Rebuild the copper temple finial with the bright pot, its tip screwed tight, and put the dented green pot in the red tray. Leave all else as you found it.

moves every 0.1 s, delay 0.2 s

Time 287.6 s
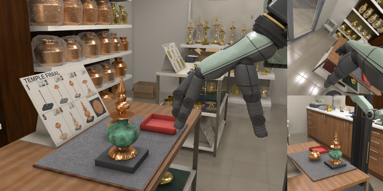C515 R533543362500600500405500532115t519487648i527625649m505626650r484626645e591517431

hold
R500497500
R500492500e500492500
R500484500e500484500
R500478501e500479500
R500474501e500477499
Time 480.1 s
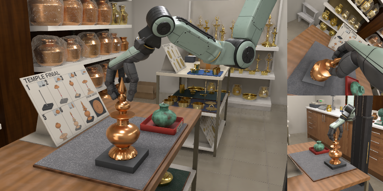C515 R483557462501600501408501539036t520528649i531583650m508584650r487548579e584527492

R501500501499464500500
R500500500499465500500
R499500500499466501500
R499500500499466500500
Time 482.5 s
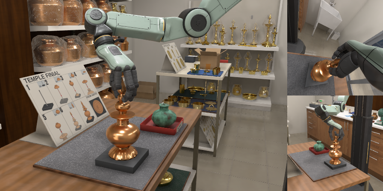C515 R483557462500600500564500423032t520530649i531581650m508581650r487548579e544500498

Rt499500500i500495500m500494500
Rt500499500i500495500m500494500
Rt500499500i500494500m500499499
Ri500494500
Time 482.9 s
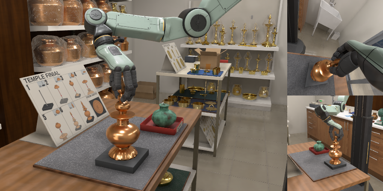C515 R483557462500600500564500423024t519532649i531575650m508575651r487548579e544500498

Rt500503500i500499500m500497499
Rt500507499i499498499m500494499r500500499
Rt501511498i499496498m500493498r500500496
hold
R500500501500502500500t501510497i499495498r500500496
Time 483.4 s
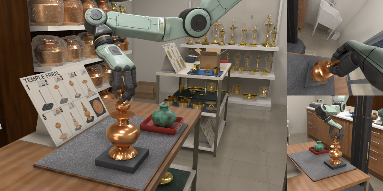C515 R483557462500600500564500423021t520533649i531573650m508574650r487548578e544500498

R500501501500515500500t500508498r500500497
R500501501501529500500t500509498r500500497
R500500501500537500500t501510497m499493497r500501497
R500500501500541500500t501512497i499494498m499492497r500501497
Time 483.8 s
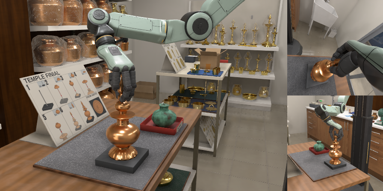C515 R483557462500600501545501411021t519533649i531572650m508574650r487549573e549506500

R500500501500543500500t502512497r500501497
R500500501499543501500r500501497
R501500501499542501500
R501500501500540500500r500501498
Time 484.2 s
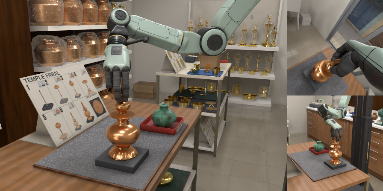C515 R483557462500600500483500401020t519534648i531573650m508574650r487550569e565520504

R501500501500539500500
R501500501500538501500
R501500501501536501500
R501500501501535500500
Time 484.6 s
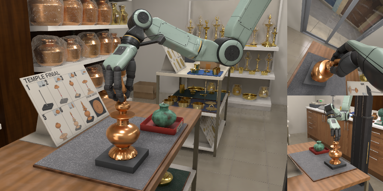C515 R482557462500600500430500428020t519534648i531573650m508574650r487551567e580527504

R502500501500535500500
R502500501500535501500
R502500501501534501500
R502500501501534500500
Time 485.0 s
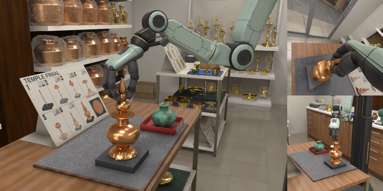C515 R482557462500600499403500474020t519534648i531573650m508574650r487551567e587530501

R502500500501535500500
R501500500501536500500
R501500500501537499500
R502500500501539499500
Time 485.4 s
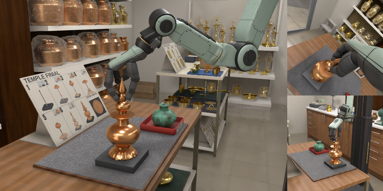C515 R482557462500600500404500527020t519535648i531573650m508574650r487551567e586529495

R502500500501540500500
R501500500501541500500
R501499500500541499500
R501499500500541499500
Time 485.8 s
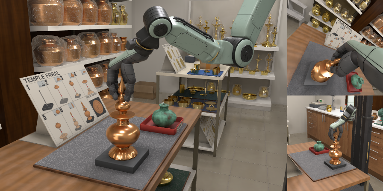C515 R482557462499600500436500577020t520535648i531573650m508574650r487551567e577522485

R501499500501528499500
R502499500501511499500
Rt501510498r500501500
R502499500t501509498m500493498
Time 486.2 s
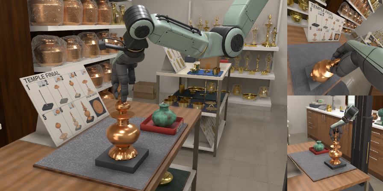C515 R482557462500600500473499596020t520535648i531573650m508574650r487551567e567515479

hold
R501499499500500500500t500504499i499497499m500497499
Rt500501500i500501500m500500499r500499500
Rt500499500m500501500
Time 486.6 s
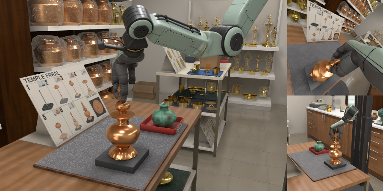C515 R482557462500600501473499596020t520534648i531573650m508573651r487552567e567514478

Ri500501500
R501500500t500499500m500501500
Rt500498500i500501500m500502500
Rt500495500i500506500m500506499r500499502
Rt500495500i499509499m500508499r500499506
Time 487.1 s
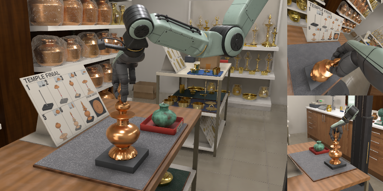C515 R483557462500600500473500596025t520532648i532576650m508576651r487551567e567515478

Rm500506499r500497507
Rt499500500i499502500m500502500r500498507
R500500500500488500500r500499506
R500500500500471500500t500501500r500501505
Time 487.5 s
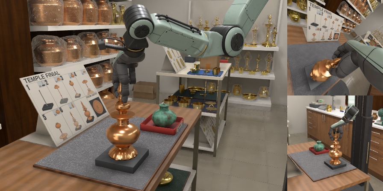C515 R483557462500600500473500596037t520528648i531584649m508584650r487548575e567515478

R500500501500461500500
R501500501500459500500r500500501
R500500501499460500500
R499500500499461501500
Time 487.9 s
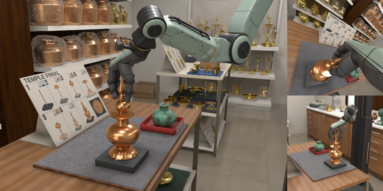C515 R483557462501600501428500570035t520529648i530583650m508583650r487549579e578523486

R500500500499462501500
R500500500500463500500
R500500501500464500500
R500500501499465501500
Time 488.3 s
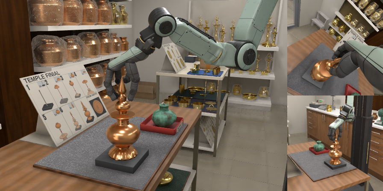C515 R483557462501600501402501518035t520529648i530583650m508583650r487548579e586529495

R500500500498466500500
R500500500499466500500
R499500500499466500500
R499500500499466500500
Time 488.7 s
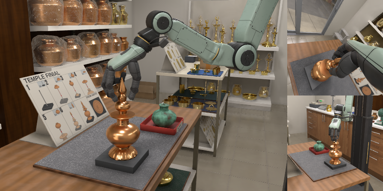C515 R483557462500600501406500466035t520529648i530583650m508583650r487548579e586530501

R499499501499465500500
R500500501499464499500
R499500500499463499500
R499500500499462499500
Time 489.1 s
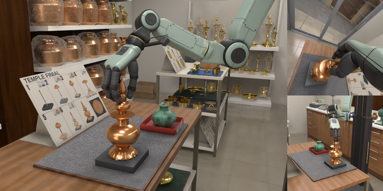C515 R483557462500600501437500423035t520529648i530583650m508583650r487548579e578527504

R499499500500460499500
R499499500500459500500
R500499500499458499500
R500499500500459499500
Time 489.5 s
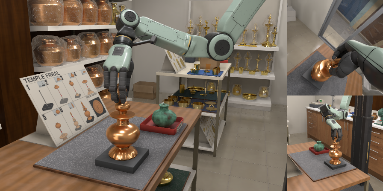C515 R483557462499600501492501400035t520529648i530583650m508583650r487548579e564519504

R499498500500460499500
R500498500500472499500
R500498500500488499500
hold
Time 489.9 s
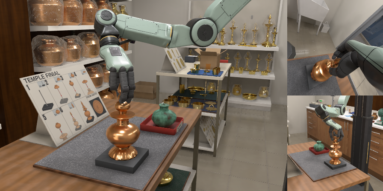C515 R482557462499600500546500411035t520529648i530583650m508583650r487548579e549506500

hold
hold
R500500500
Rt500502500i500498500m500497500
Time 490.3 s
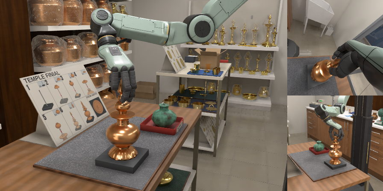C515 R483557462500600500548500412035t520529648i530583650m508583650r487548579e548505500

Rt500504500i500495500m500495500
Rt500504500m500495500
Rt500504500i500495500m500495500
Rt500501500i500495500m500495500
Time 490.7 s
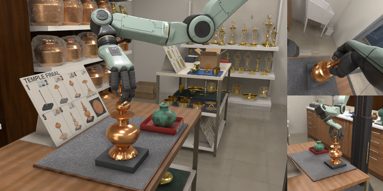C515 R483557462500600500548500412028t520532649i530579650m508579650r487548579e548505500

Rt500499500i500495500m500495500
Ri500495500m500499500
Rt500501500i500499500m500499499
Rt500508498i500498499m500497498r500500499
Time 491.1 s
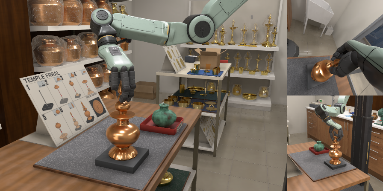C515 R483557462500600500548500412024t520531649i531574650m508575650r487548579e548505500

Rt501513497i499496498m500494498r500500496
R500500500500505500500
R500500500500521500500r500500496
R500500500500534500500r500500497
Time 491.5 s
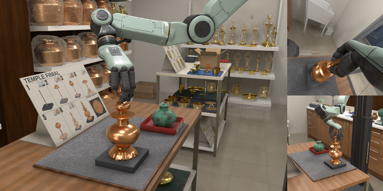C515 R483557462500600500545500411021t520534648i530574650m508574650r487548576e549506500

R500500500500539501500i499495499m500494498r500500497
R500500500500541501500t501512497i499494498m500493497r500501497
R500500501500541500500t501514497i499493498m499492497r500501497
R500500501500540500500r500501497
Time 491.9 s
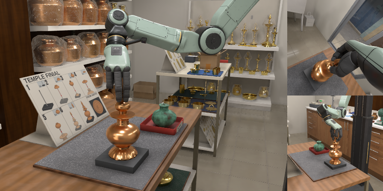C515 R483557462500600501497501400021t520534648i530574650m508575650r487548573e559515503

R501500501500538501500r500501497
R501500501500537501500
R500500501500536501500
R500500501501535501500r500502499
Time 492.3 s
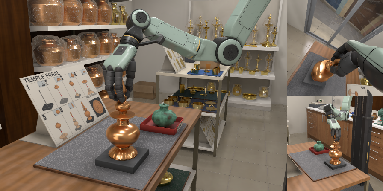C515 R483557462501600500435500424020t520535648i531574650m508575650r487550568e578527504

R500500501501535500500
R500500501500534500500
R501500501501534500500
R501500501501534500500
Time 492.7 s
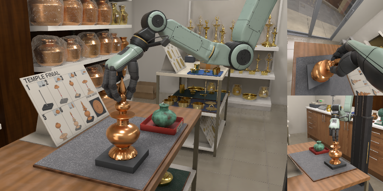C515 R483557462500600499405500467020t519535648i531573650m508575650r487552567e586530501

R501500502501534500500
R501500501501535500500
R501500501501536500500
R501500501501538500500t507512497m500491496
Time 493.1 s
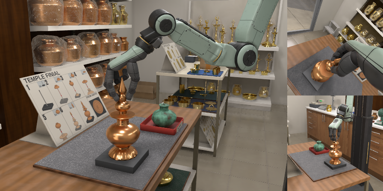C515 R483557462500600499402500519019t516536648i531573650m508575650r487552567e587529496

R501500501501539499500
R501500501501540499500
R501500501500541499500
R502500501500542499500t510513497
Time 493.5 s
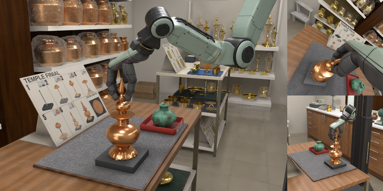C515 R482557462499600500429500570019t515536648i531573650m508575650r487552567e578524486

R500499499500534499500
R499499499501517499500t512513497i498491497m500496498
R500500499501505499500
hold
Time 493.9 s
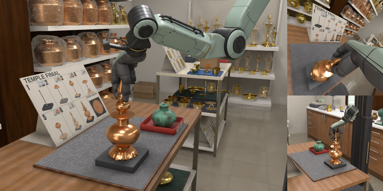C515 R483557462500600500468499595019t517535648i531574650m508573649r487552567e569516479

hold
Rt505507499i499495499m500496499
R500500499499499500500t500501500i500499500m500499500
Rt499500500i500501500m500501500
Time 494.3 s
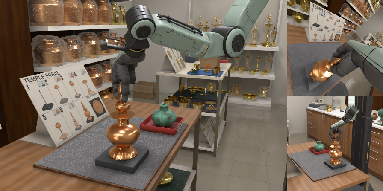C515 R483557462500600501469499595019t518535648i532574650m508573649r487552567e568515479

R500499500500499500500t500499500
R500500500500498500500i499501500m500501500
R500500500500495500500t500499500
R500500500500482500500t500495500i500504500m500504500
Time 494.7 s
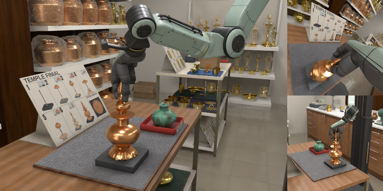C515 R483557462500600500466500594023t517534648i532576650m508575649r487552567e569516479

R500500500500467500500t501492500i500510499m500511500r500498505
R501493500500470500500t502490500i500512499m500516499r500497508
R501481501500486501500t502489500i499512500m500513500r500497508
R500470500t501489500i499510500m500510500r500499506
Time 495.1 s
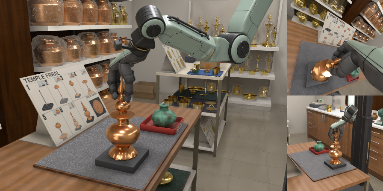C515 R483556462501600500435500576040t518526649i531585650m508586649r487550572e576522485

R499461499500500500500t500493500m500505501r500500504
R500461499500499499500t500497500r500500503
R500470500
R500481501500496500500
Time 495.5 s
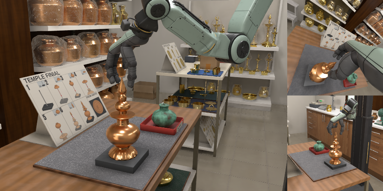C515 R483540462500600500432500573060t519516649i530595650m508595650r487549579e573520483

R500489501500492500500
R500493501500488500500
R501493500500484500500
R502492501500483500500
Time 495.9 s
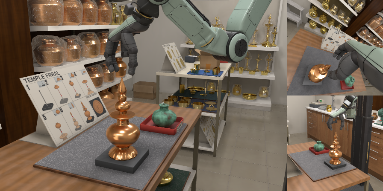C515 R483534462500600500424500565060t519516649i530595650m508596650r487548579e573520484

R504491502500483500500
R506491502500484500500
R509493503500485500500
R516495506500488500500
